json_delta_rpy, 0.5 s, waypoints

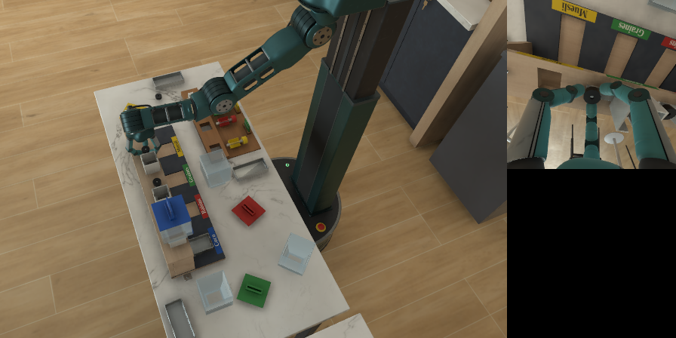R 615 -55 155, 0 0 -100, 24 97 0, 28, tips 0 -21 151, 21 12 152, -19 11 152. Base. Camera 667 850 1347, -26 -49 -83, -92 38 6

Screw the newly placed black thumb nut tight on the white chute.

{"arm": {"position": {"x": 0.2, "y": 0.3, "z": 0.3}, "rotation": {"roll": 0.0, "pitch": -0.1, "yaw": 2.5}, "grip": 0.24, "thumb": {"thumb_x": 0.0, "thumb_y": -5.0, "thumb_z": 1.8}, "index": {"index_x": 2.0, "index_y": 1.6, "index_z": 1.2}, "middle": {"middle_x": -3.2, "middle_y": 1.7, "middle_z": 0.8}}, "base": {"forward": 0.1, "left": 0.0, "turn_left": 0.0}}
